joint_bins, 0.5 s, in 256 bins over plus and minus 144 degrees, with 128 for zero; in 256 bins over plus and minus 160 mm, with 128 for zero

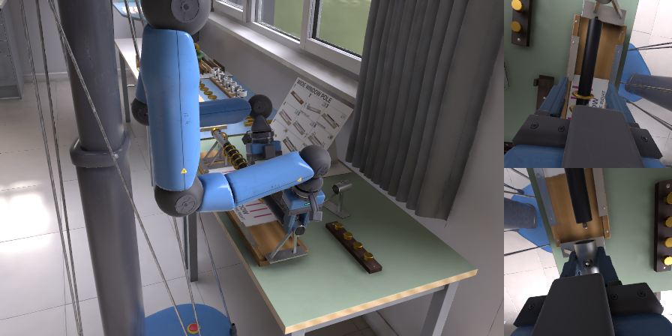R joints -18 -7 107 14 -99 -85, 361 -67 124, -7 24 -97, 96 27 0, 33. L joints -6 -23 123 20 -91 -66, 311 111 150, 10 -36 -93, -96 -27 0, 66. Torso joints 763. Base. Camera 112 -982 781, 12 88 -46, 99 -12 4

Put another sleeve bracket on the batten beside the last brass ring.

126 128 126 128 130 129 65 124 130 120 128 135 129 180 128 128 128 128
